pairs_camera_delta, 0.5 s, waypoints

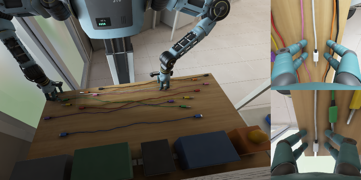R -513 37 812, 3 59 81, 10 80 -59, 42, tips 19 -29 131, 19 29 131, -19 29 131, -19 -29 131. L 181 -33 830, 4 59 81, -10 -80 59, 44, tips 18 32 131, 19 -28 131, -19 -29 131, -19 29 131. Base. Camera 674, -4 -59 -81

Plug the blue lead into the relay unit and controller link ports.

R: position x=+15 y=+1 z=-76 thumb thumb_x=+0 thumb_y=+0 thumb_z=+0 index index_x=+0 index_y=-1 index_z=+0 middle middle_x=+0 middle_y=+0 middle_z=+0 ring ring_x=+0 ring_y=+0 ring_z=+0 | L: position x=+9 y=-5 z=-70 rotation rx=-0.1 ry=+0.1 rz=+0.0 grip=-3 thumb thumb_x=+0 thumb_y=-3 thumb_z=+0 index index_x=+0 index_y=-1 index_z=+0 middle middle_x=+0 middle_y=+0 middle_z=+0 ring ring_x=+0 ring_y=+0 ring_z=+0 | base forward=+0 left=+0 turn_left=+0.0
